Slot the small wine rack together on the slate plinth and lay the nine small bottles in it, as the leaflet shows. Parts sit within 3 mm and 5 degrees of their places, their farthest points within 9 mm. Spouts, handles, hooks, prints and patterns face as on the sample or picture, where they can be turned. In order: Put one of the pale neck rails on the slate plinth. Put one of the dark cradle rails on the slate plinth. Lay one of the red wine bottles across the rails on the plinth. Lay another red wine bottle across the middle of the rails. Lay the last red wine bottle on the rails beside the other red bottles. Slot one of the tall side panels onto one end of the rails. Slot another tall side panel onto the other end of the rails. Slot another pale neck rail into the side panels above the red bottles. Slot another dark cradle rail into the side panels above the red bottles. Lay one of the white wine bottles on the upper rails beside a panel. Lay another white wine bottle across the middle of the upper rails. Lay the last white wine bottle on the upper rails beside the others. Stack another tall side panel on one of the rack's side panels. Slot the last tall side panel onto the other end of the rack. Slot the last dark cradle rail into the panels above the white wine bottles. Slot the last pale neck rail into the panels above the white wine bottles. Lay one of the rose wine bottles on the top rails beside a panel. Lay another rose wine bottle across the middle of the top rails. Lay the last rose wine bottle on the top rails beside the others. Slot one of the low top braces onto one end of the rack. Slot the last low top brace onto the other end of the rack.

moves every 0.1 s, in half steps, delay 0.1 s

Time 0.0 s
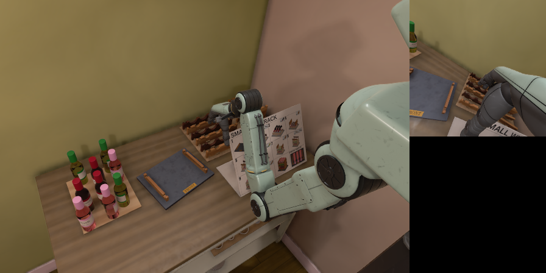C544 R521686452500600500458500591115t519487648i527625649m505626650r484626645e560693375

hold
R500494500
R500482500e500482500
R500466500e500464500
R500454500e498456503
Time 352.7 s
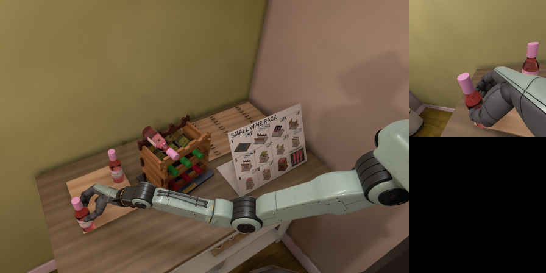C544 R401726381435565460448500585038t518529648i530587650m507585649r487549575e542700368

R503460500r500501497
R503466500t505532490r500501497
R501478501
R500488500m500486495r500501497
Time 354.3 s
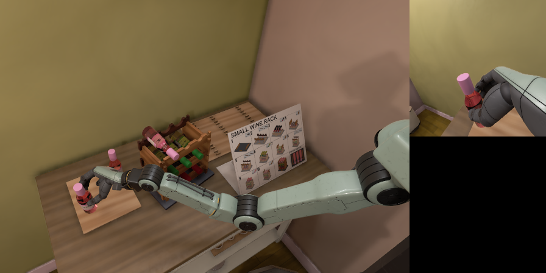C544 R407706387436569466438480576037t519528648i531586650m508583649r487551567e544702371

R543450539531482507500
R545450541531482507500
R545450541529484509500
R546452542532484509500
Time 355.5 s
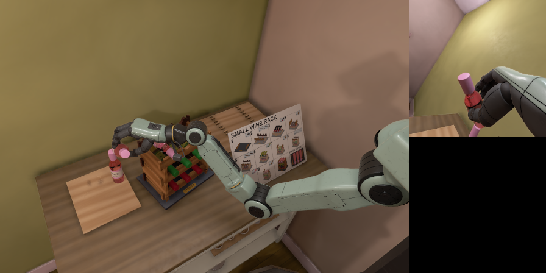C544 R437676416430571496429431514037t520528648i531586650m508583649r487551567e558710387

R556460541532486506500
R557464543532486506500
R561468544532486506500
R568474546532484506500
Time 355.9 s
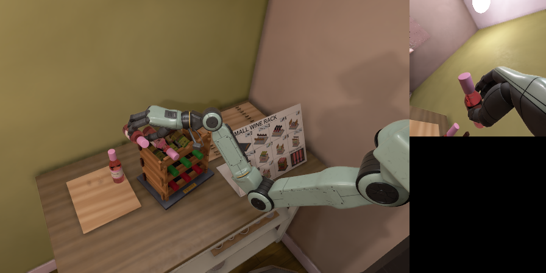C544 R450668426426567506432427488037t521528648i531586650m508583649r487551567e563710394

R574484546534484505500
R581502548532486503500
R584518548530486500500
R580532544528486499500
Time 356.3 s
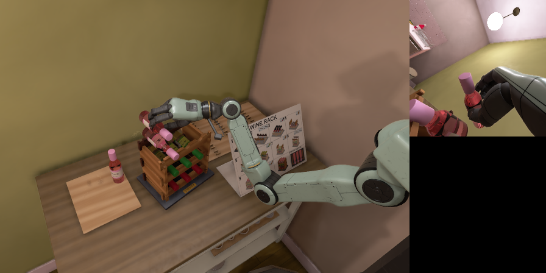C544 R466666437423562514438431462037t521528648i531586650m508582649r487551567e570711402

R569540535526486496500
R545546524519490497500
R522546512509494498500t502533490i497482495m500488496
R508540503503498497500
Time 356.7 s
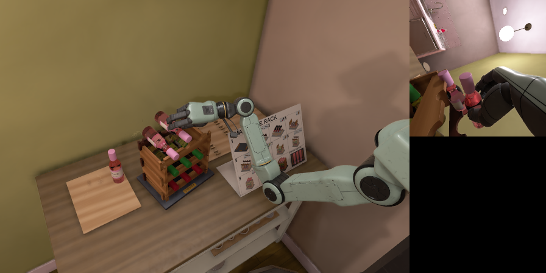C544 R479675444422560518441440446037t521528648i531586650m508582649r487551567e579714405

R503530500
R500516500
hold
hold
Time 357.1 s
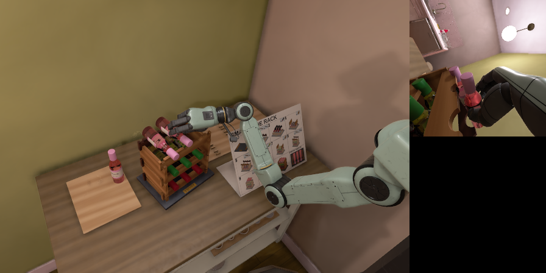C544 R480681444423561518441441445037t521528648i530586650m508582649r487551567e582717403

hold
R503506500504498504500
R503514500507498507500
R503516500505498506500
R503514500504498504500
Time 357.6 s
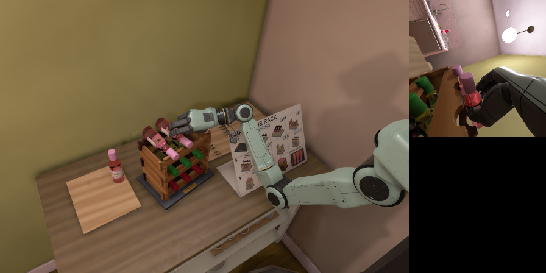C544 R480683444421558519443441443037t521528648i530586650m508582649r487551567e583718402

R501512499503498503500t501533490m499489496
R501512499
R501508499
R501506499
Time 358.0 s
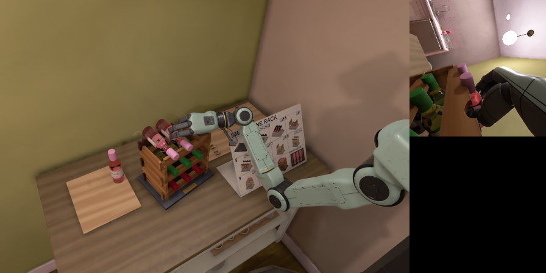C544 R480686444420556519445441441037t521528648i530586650m508582649r487551567e585719400

R500504500
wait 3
R499504501t500524494i499486497m500491497
Rt500508498i500495499m500497499
R499502501t500499500i500501500m500501500
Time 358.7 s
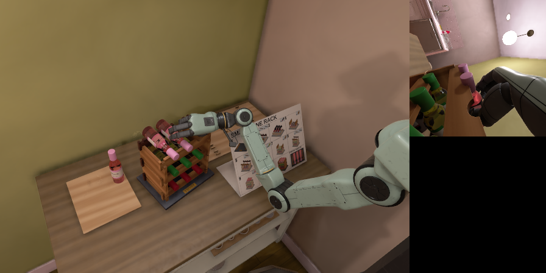C544 R480686444419556519445441441038t520528648i530587650m507583650r487551567e585719400

hold
Rt500499500
Ri500501500m500501500
Rt500497500i500502500m500503500
Rt500492500i500507500m500508500r500499504
Rm501509500r500499506
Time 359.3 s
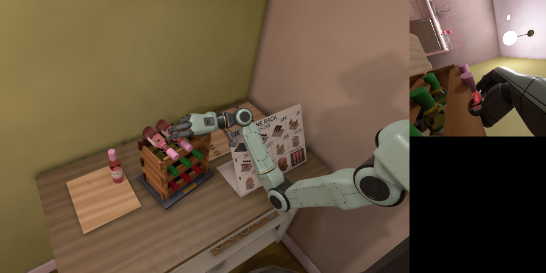C544 R480687444420556519445441441044t520525648i530590650m507586650r487551567e585719400

Rt500496500i500504500m501505500r500499507
Ri500499500r500499507
R501498499m500499500r500499506
R513490496i501498500r500499505
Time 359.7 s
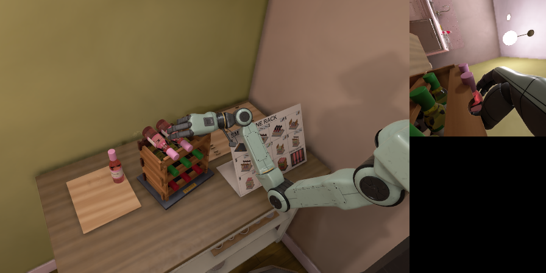C544 R480687444420556519445441441055t520519648i530594650m508593650r487550576e585719400

R527482494t500502500m500499500r500499503
R536472492500500497500t500505500i500495500m500495500
R533466495500502494500i500495500
R507456505501506486500i500495500m500495500
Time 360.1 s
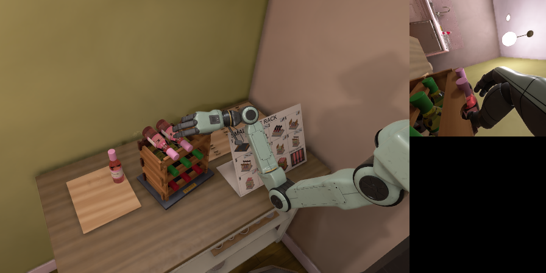C544 R486682443420557519444442441049t520522648i531591650m508590650r487548580e586720400

R472450514500510476500t499503500i500495500m500496500
R438450515497514470500t499503500
R414456512496516469500t500503500
R402468508497516470500t500503500i500497500m500498500r500500499
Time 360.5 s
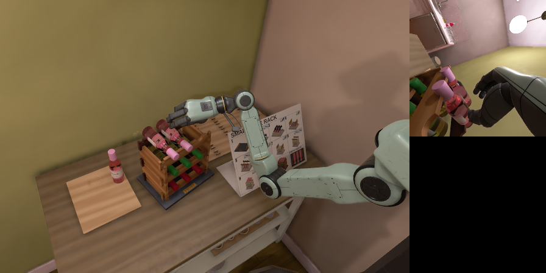C544 R478672446434571525429453448040t519526648i531585650m508585650r487548580e575710408

R397480502497516473500t500500501i500500499m500499500r500500499
R395488494497516476500t500501500i500499500r500500499
R394496490497518479500i500501500m500501500r500500501
R393506486497518479500r500500501
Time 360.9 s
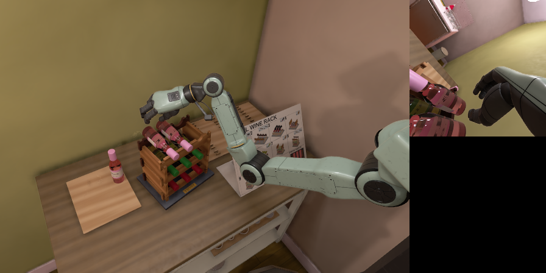C544 R456669446454584529415468458038t519527649i531584650m508584650r487548579e555693411

R395514485498518480500
R403526482497520481500
R412536480498520483500
R425544479498520486500
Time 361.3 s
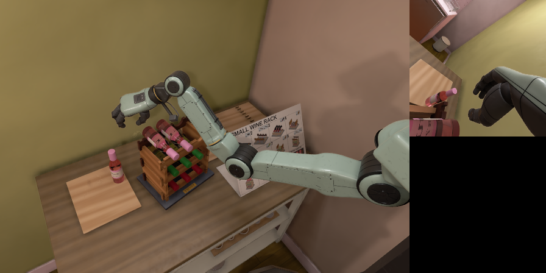C544 R434673443474591531405482473038t520528648i531584650m508585650r487548580e539677405

R436550480496518487500
R443554481498518489500
R451554482499516490500
R457556482499516490500
